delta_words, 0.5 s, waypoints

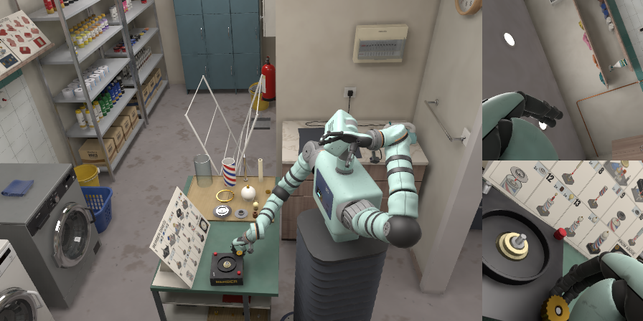R -88 1407 1243, 1 100 0, -89 0 45, 24, tips 12 20 104, 20 56 106, 5 58 105. L 238 629 920, -71 21 -67, 68 44 -58, 81, tips 13 10 103, 18 -89 104, 3 -90 105. Base. Camera 2340, -3 57 82, 100 6 0

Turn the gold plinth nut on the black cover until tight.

R away 1 close 18t505535485i498483493m499482493 L near 1t500500500i500500500 B500500500
